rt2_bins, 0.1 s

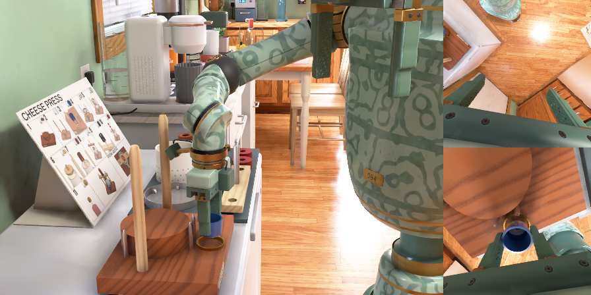R 458 -90 915, -1 0 -100, -69 -72 1, 46. L 450 325 1269, 0 0 -100, -9 100 0, 110. Base. Camera 809 796 1375, -37 -88 -31, -92 39 -1

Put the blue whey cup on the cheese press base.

0 128 127 124 129 126 128 171 128 128 128 128 128 128 0 128 128 128
